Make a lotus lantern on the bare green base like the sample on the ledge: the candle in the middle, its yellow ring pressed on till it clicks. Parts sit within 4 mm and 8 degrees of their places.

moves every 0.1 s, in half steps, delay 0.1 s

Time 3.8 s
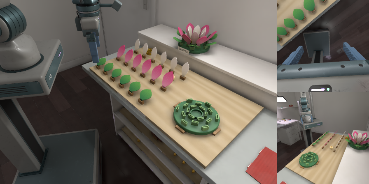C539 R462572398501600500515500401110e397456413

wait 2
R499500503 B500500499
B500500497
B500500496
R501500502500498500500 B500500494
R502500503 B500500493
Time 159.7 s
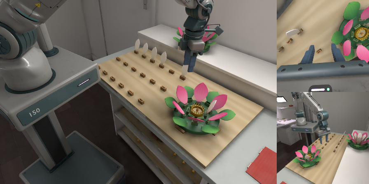C539 R546599422499600501516501401046e480494388

R464504609499466503500
R464504609498468501500
R467502610498468501500
R467502610498468501500
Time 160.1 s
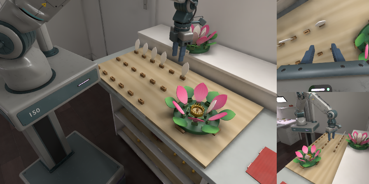C539 R539600444498600499539500408046e480497400

R466506608499468503500
R466510606498468501500
R470518596498470501500
R478530565498480501500
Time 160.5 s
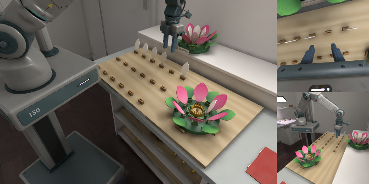C539 R533601464497600497557500418046e480501410

R487538532500490500500
R497526509
hold
hold
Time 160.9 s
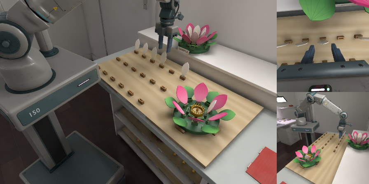C539 R530607473497600496564499424046e481506417

hold
hold
R498516497501500502500
R497534495502500503500
R498546494
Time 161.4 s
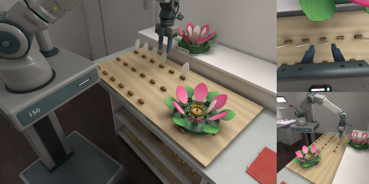C539 R530608473497600497564500423046e482507416

R498544497503500501500e515526497
R497536499
R499526498
R499512498
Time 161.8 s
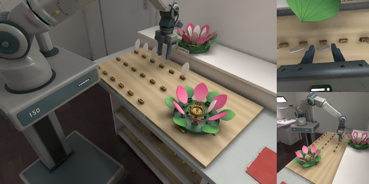C539 R529617472495600498564502423046e484512416

hold
R500500500
R500500500500500500497
R500500500
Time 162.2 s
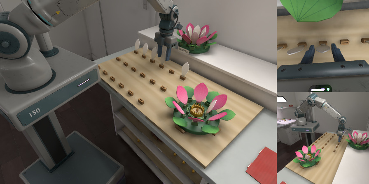C539 R529618472496600499564502423046e484512416

hold
R500498500500500500497
hold
R500500500500500500497
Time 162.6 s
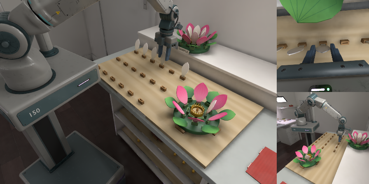C539 R529618472495600498564502423040e484512416

hold
hold
R499500498500500500497
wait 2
R500500500
hold
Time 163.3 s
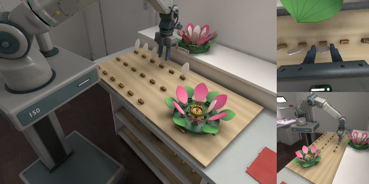C539 R529618472495600498564502423038e484512416

R500498500
R500482500
R502462499
R505442497500494500500
R507430488500488500500
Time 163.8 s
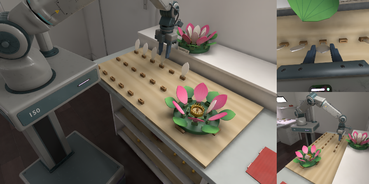C539 R530612472496600498565502424038e483509415

R512428464500478500500
R516436437500472500500
R523458411502468499500
R524478398502468499500
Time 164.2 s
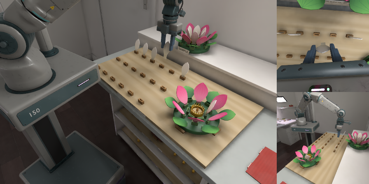C539 R533599461497600498578501438038e481500405

R526490390500466500500
R526490390500466500500
R526490390500466500500
R525492391501468502500e500494419
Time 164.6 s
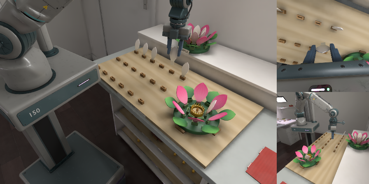C539 R539597438498600498591501458038e481495389

R526492393501468502500
R526492390502466499500
R526490393502466499500
R525490391502466499500
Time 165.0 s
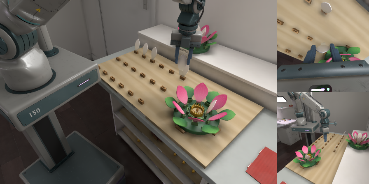C539 R544595416499600499598501481038e480495373

R525492391501466502500
R524496394501468502500
R523514407502468499500
R520536420502470499500
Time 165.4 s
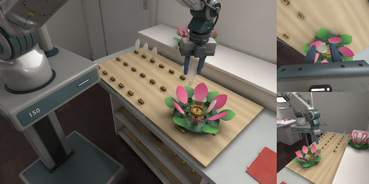C539 R549595394500600500600500505038e478497360

R512554449500476500500
R505560475500484500500
R501548494
R499530498500498500500
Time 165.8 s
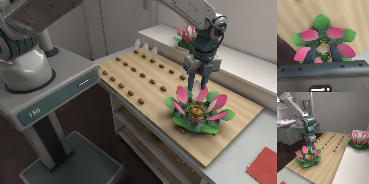C539 R551605387500600500599500517038e480503356

R500512500
R500504500
hold
hold
R500504500
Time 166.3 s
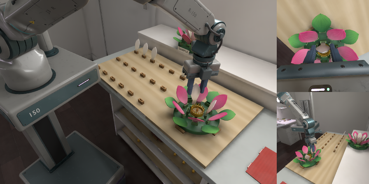C539 R551608387500600500598500518038e482505356

R501508497502500499500
R501516497
R499520498
R498524501
